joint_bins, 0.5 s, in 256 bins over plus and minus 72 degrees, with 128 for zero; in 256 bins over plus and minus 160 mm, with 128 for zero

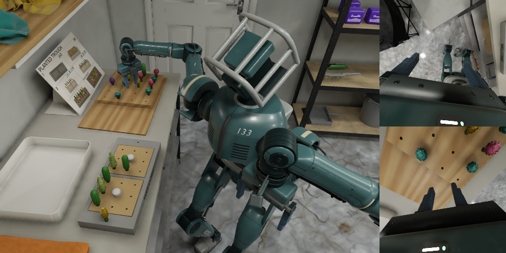R joints 86 136 -79 97 -88 97 -125, 56 -667 150, -1 -3 -100, -100 8 1, 41. L joints 138 59 -95 112 -52 113 -120, 320 260 352, 0 0 -100, 0 -100 0, 110. Torso joints 364. Base. Camera 727 416 960, -54 -53 -66, -71 70 2

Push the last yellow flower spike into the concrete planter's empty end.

128 120 124 79 126 127 98 95 128 128 128 128 128 128 128 255 129 128 128 128
